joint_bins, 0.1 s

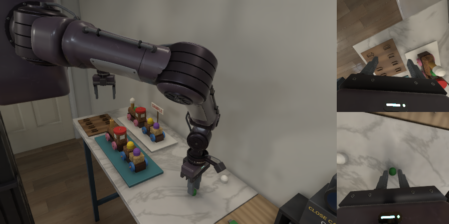R joints 81 54 -122 89 -50 -5 19, 439 -332 28, 0 0 -100, -96 -27 0, 27. L joints 99 74 -124 109 -65 -5 3, 389 371 135, -1 0 -100, 87 -49 0, 80. Torso joints 856. Base. Camera 10 -756 604, 53 73 -43, 82 -57 4

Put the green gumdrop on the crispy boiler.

126 126 128 125 130 129 127 55 128 128 128 128 128 128 128 186 128 128 128 128
